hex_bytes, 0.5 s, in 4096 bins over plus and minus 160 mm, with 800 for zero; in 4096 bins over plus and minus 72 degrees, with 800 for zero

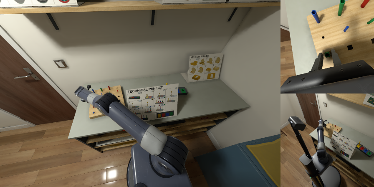R -447 717 527, -10 93 35, 96 -1 28, 30. Base. Head -9 49. Camera 1598, 0 76 65, 100 0 0

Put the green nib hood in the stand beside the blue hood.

8007FF7F8800800800FFF800800800800800
